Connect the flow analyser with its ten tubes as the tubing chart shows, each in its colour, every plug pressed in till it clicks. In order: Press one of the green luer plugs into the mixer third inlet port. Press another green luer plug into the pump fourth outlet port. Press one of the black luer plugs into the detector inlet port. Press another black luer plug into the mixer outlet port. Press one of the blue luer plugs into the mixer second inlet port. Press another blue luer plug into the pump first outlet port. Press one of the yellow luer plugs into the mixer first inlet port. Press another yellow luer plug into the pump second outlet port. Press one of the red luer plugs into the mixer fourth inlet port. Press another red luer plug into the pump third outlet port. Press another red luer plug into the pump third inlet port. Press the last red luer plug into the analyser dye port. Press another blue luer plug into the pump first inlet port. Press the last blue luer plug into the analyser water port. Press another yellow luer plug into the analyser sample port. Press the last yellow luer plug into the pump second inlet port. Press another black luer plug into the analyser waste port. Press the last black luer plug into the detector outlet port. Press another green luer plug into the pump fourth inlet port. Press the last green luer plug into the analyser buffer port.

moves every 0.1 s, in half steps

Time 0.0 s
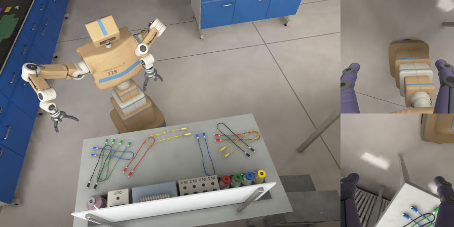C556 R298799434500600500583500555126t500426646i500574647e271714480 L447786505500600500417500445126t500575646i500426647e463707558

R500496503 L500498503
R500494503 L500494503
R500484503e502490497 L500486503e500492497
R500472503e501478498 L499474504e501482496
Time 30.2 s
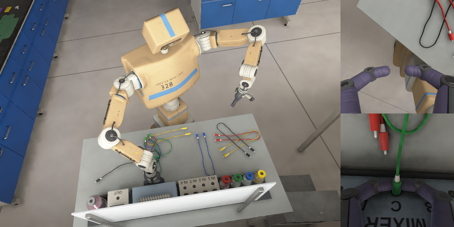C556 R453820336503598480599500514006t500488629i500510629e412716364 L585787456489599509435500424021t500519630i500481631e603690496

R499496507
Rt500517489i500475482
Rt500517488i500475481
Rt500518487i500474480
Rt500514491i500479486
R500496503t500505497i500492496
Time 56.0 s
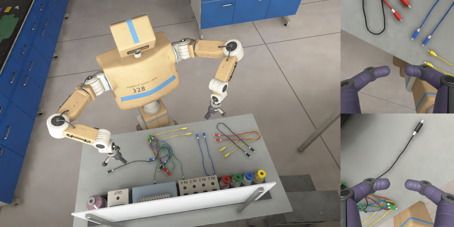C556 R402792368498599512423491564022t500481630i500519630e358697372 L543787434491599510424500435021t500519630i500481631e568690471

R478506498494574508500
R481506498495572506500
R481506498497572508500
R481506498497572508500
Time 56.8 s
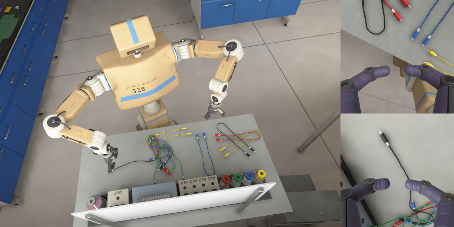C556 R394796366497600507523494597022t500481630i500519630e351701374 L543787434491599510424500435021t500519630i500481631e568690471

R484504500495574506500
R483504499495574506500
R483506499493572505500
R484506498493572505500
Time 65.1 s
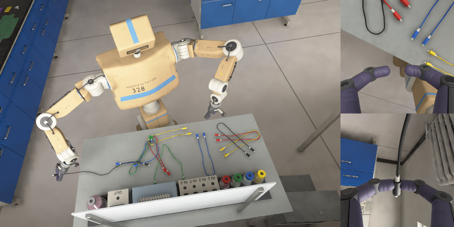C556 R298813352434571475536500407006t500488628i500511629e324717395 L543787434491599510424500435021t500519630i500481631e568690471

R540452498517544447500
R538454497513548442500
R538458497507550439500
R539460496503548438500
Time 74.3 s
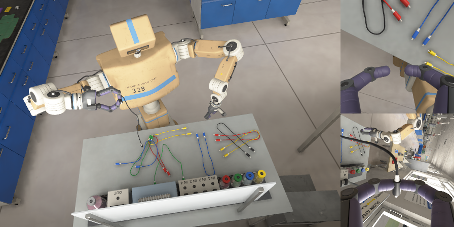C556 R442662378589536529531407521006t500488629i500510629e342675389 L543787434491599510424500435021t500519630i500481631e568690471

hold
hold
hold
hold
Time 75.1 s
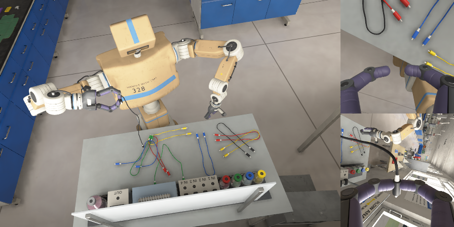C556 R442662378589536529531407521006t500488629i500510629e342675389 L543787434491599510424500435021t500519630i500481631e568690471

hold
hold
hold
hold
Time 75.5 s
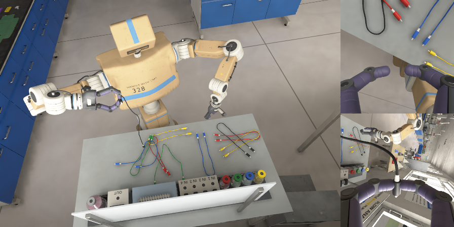C556 R442662378589536529531407521006t500488629i500510629e342675389 L543787434491599510424500435021t500519630i500481631e568690471

hold
hold
hold
hold
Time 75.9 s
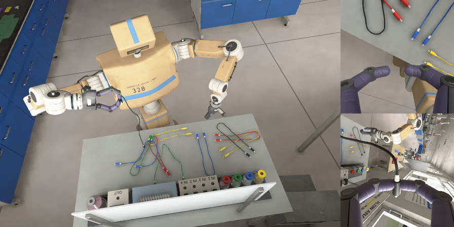C556 R442662378589536529531407521006t500488629i500510629e342675389 L543787434491599510424500435021t500519630i500481631e568690471

hold
hold
hold
hold
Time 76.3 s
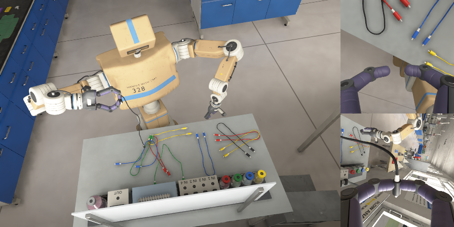C556 R442662378589536529531407521006t500488629i500510629e342675389 L543787434491599510424500435021t500519630i500481631e568690471

hold
hold
hold
hold
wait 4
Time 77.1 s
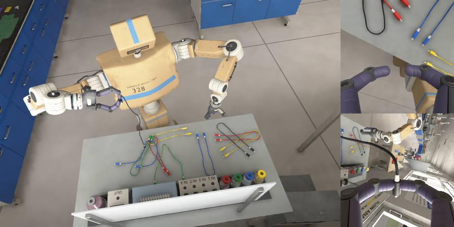C556 R442662378589536529531407521006t500488629i500510629e342675389 L543787434491599510424500435021t500519630i500481631e568690471

R524498514493498502500
R556498526488494506500
R587500539481490505500
R607502549476490504500
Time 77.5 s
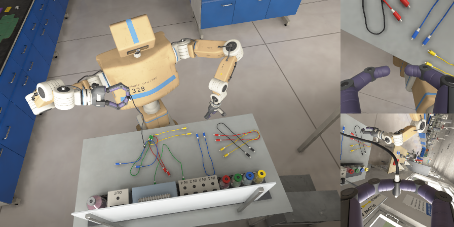C556 R452662382586541529532410530006t500488629i500510629e350670387 L543787434491599510424500435021t500519630i500481631e568690471

R617504555474490500500e581458495
R620502555474492497500e584460501
R619502556474494494500e590464503
R614506555476496491500e587472506
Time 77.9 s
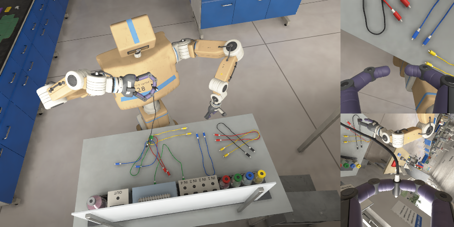C556 R478664393585546526530418549006t500488629i500510629e368661387 L544787434491599510424500435021t500519630i500481631e568690471

R597532549480498497500
R571564539481498505500
R528594517485500516500
R486612499486502524500
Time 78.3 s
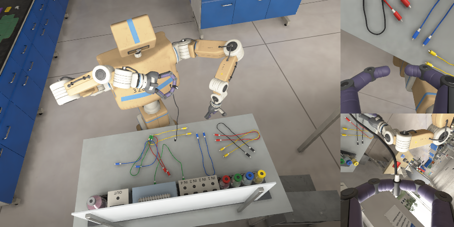C556 R494678401581554521532427561006t500488629i500510629e381658388 L544787435491599510424500435021t500519630i500481631e568690471

R450610486489502527500e486506492
R432604479493502528500e473508492
R423598477496502527500e469512491
R420598475498502529500e468518489
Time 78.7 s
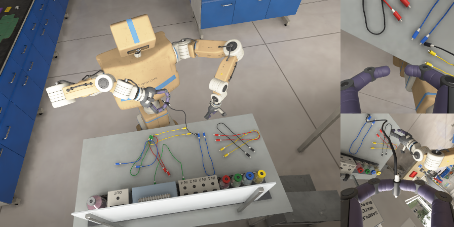C556 R482702397570570516546439564006t500488629i500510629e375660386 L543787435491599510424500435021t500519630i500481631e568690471

R417596472500504528500e467520487
R417594472503506525500e467522487
R416594471504506527500
R416594471504508527500
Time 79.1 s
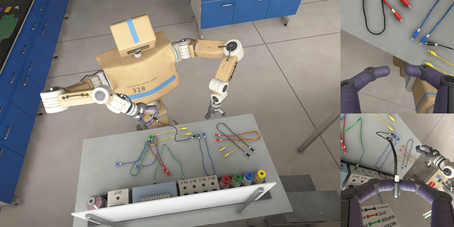C556 R464724390555582515560448561006t500488629i500510629e367666383 L544787435491599510424500435021t500519630i500481631e568690471

R417592472506512525500
R418592471507514523500
R420594469506518525500
R421594468506520525500e486526489
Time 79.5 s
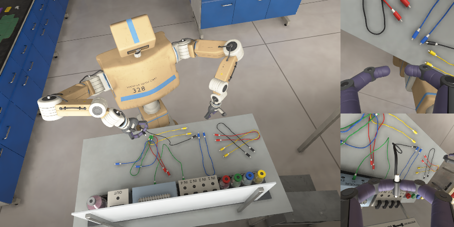C556 R446745383542590514574457552006t500488629i500510629e361673380 L543787434491599510424500435021t500519630i500481631e568690471

R422592466503520522500
R422592466500522523500
R422594463497522523500
R423594462495522522500
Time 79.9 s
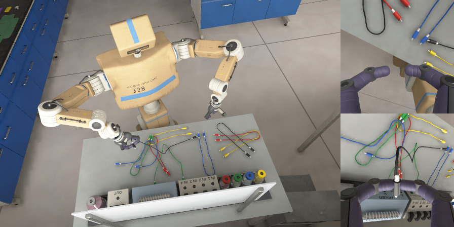C556 R428766374528595510587470538006t500488629i500510629e357681377 L543787434491599510424500435021t500519630i500481631e568689471

R423594462491522521500e492552484
R426594461488522521500e491564483
R427592460485522522500e497560485
R431590458484522520500e497560488
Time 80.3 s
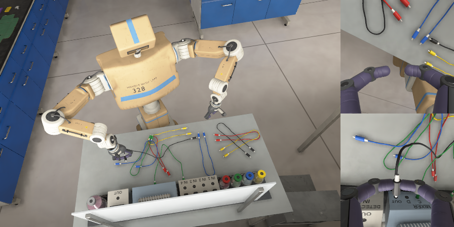C556 R412787365514599500596486525006t500488629i500510629e355693374 L543787434491599510424500435021t500519630i500481631e568690471

R444582455482518516500e504558488
R459570455483514512500e507554491
R474564449487510510500e513550490
R485562442491508505500
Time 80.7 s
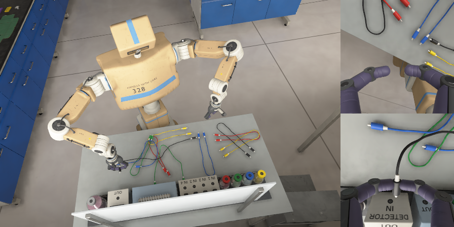C556 R401805354503599489599499515006t500488629i500510629e355706372 L543787435491599510424500435021t500519630i500481631e568690471

R496556438
R503554436
R507544439
R509534451
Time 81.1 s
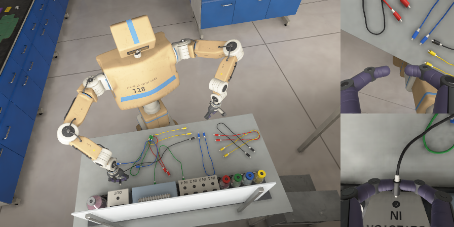C556 R401818340502599488599500513006t500488629i500510629e362714370 L543787434491599510424500435021t500519630i500481631e568690471

R507516472
hold
hold
R502496501497500500500
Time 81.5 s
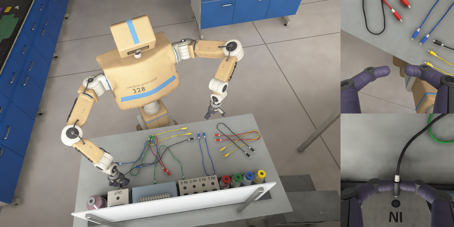C556 R402820337502599487599500513006t500488629i500510629e365715370 L543787434491599510424500435021t500519630i500481631e568690471

hold
hold
hold
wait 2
R502494501
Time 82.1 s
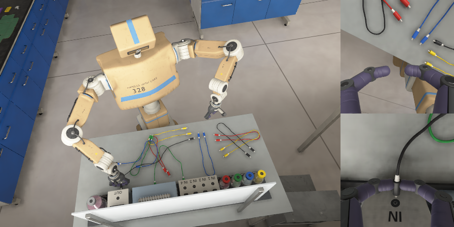C556 R402820337502599486599500513006t500488629i500510629e365716370 L543787434491599510424500435021t500519630i500481631e568690471

hold
hold
hold
R496498492506498502500
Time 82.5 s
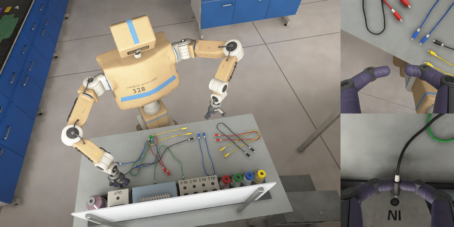C556 R402820336502599487599500513006t500488629i500510629e365715370 L543787434491599510424500435021t500519630i500481631e568690471

R497496482510496500500
R501496483507498501500
R503496490
R501496493
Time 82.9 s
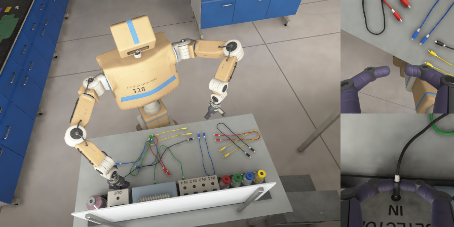C556 R402820333501600491599500515006t500488629i500510629e369716369 L543787434491599510424500435021t500519630i500481631e568690471

R501496493
R502496488
R502496484
R502496481
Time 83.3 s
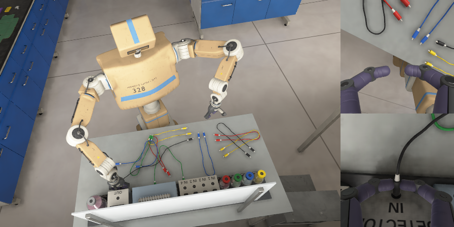C556 R402820331501600492599500515006t500488629i500510629e371717369 L543787435491599510424500435021t500519630i500481631e568690471

R502496478
hold
hold
R501494493t500518487i500472478
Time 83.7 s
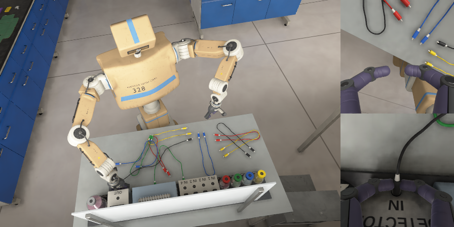C556 R402820330501600492599501515006t500488629i500510629e373717369 L544787435491599510424500435021t500519630i500481631e568690471

R501494496
R500496497
hold
hold
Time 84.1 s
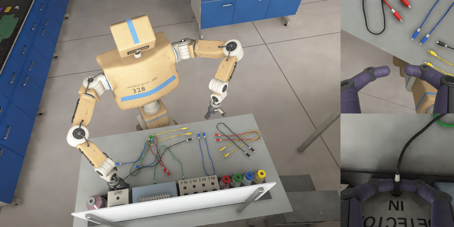C556 R402820330501600491599500515006t500488628i500511629e372717369 L543787434491599510424500435021t500519630i500481631e568690471

R500494503
R499494507
R499496507
R499496507
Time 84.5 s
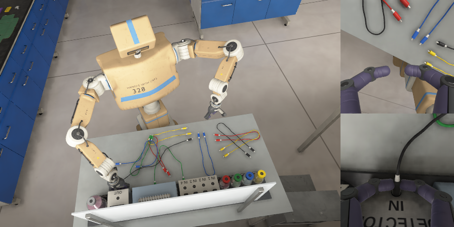C556 R402820330501600491599500514006t500488629i500511629e371716369 L543787434491599510424500435021t500519630i500481631e568690471

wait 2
R499496504t500514491i500477484
R499496502t500505497i500491495
Rt500499500i500501500
Rt500497500i500502500
